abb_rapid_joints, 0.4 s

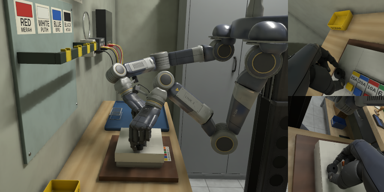R joints -1 78 -85 45 115 -93 -102, 467 49 102, 0 0 -100, -84 54 0, 9, tips 15 30 124, 15 64 125, 7 45 63, -10 43 56, -22 42 51. L joints -21 21 9 107 -38 -105 47, 470 220 98, 0 0 -100, -61 -79 0, 18, tips 15 -24 124, 15 -70 125, 6 -44 74, -10 -40 66, -21 -39 60. Torso joints 595. Base. Camera 468 980 483, -1 -96 -26, -100 1 2
T_ROB_R: MoveAbsJ [-0.5,78.3,-85.5,45.3,114.5,-92.9,-102.1], vmax, fine, tool0;
T_ROB_R: g_MoveTo 9.3;
T_ROB_R: Set_thumb [15.4,30.0,124.3];
T_ROB_R: Set_index [15.1,63.9,125.3];
T_ROB_R: Set_middle [6.8,44.6,62.8];
T_ROB_R: Set_ring [-9.7,43.3,55.5];
T_ROB_R: Set_little [-22.1,41.8,51.0];
T_ROB_L: MoveAbsJ [-20.9,21.2,9.2,106.5,-37.8,-105.1,46.7], vmax, fine, tool0;
T_ROB_L: g_MoveTo 17.8;
T_ROB_L: Set_thumb [15.1,-24.1,124.5];
T_ROB_L: Set_index [15.3,-70.2,125.5];
T_ROB_L: Set_middle [6.1,-43.7,74.1];
T_ROB_L: Set_ring [-10.1,-39.8,65.6];
T_ROB_L: Set_little [-21.4,-39.3,59.6];
Set_torso [594.9];
Set_base [0.0,0.0,0.0];

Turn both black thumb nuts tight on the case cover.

T_ROB_R: MoveAbsJ [10.6,76.5,-87.3,61.2,112.6,-75.5,-77.0], vmax, fine, tool0;
T_ROB_R: g_MoveTo 0.0;
T_ROB_R: Set_thumb [15.3,36.9,122.5];
T_ROB_R: Set_index [16.1,56.7,123.5];
T_ROB_R: Set_middle [6.8,44.8,63.5];
T_ROB_R: Set_ring [-10.7,42.8,56.0];
T_ROB_R: Set_little [-21.7,41.9,51.2];
T_ROB_L: MoveAbsJ [-15.3,16.0,10.5,113.5,-21.6,-95.9,23.0], vmax, fine, tool0;
T_ROB_L: g_MoveTo 11.8;
T_ROB_L: Set_thumb [15.3,-29.4,124.1];
T_ROB_L: Set_index [15.3,-65.3,125.4];
T_ROB_L: Set_middle [6.1,-43.8,74.2];
T_ROB_L: Set_ring [-10.2,-39.8,65.5];
T_ROB_L: Set_little [-20.5,-39.3,59.7];
